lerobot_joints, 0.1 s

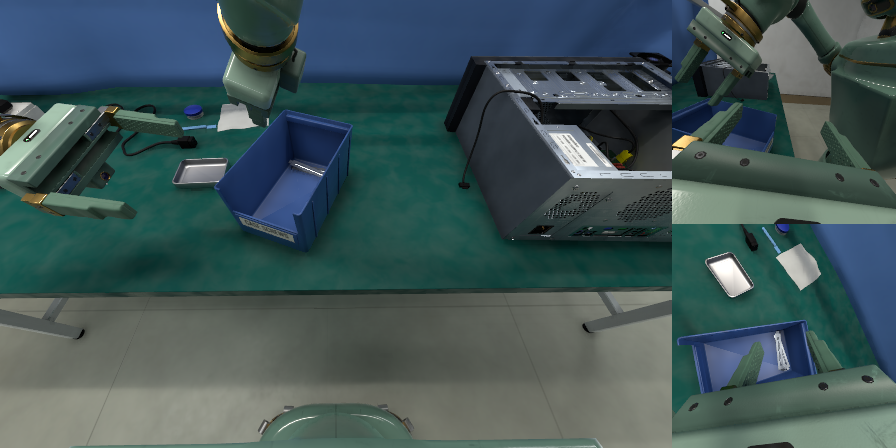R joints 148 0 -112 91 -105 64 1, 603 100 208, 57 23 -79, 81 -31 50, 60. L joints 40 54 -2 113 -66 94 -93, 453 212 212, -12 -99 -7, -99 13 -11, 110. Torso joints 133. Camera 241 -1 399, 56 -1 -83, -1 -100 0
{"right_j1.pos": 148.1, "right_j2.pos": 0.1, "right_j3.pos": -112.3, "right_j4.pos": 90.5, "right_j5.pos": -105.3, "right_j6.pos": 63.7, "right_j7.pos": 0.8, "right_grip.pos": 55, "left_j1.pos": 39.9, "left_j2.pos": 54.1, "left_j3.pos": -2.4, "left_j4.pos": 113.0, "left_j5.pos": -66.2, "left_j6.pos": 93.7, "left_j7.pos": -92.6, "left_grip.pos": 100, "t1.pos": 132.6}

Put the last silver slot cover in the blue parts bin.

{"done": true}
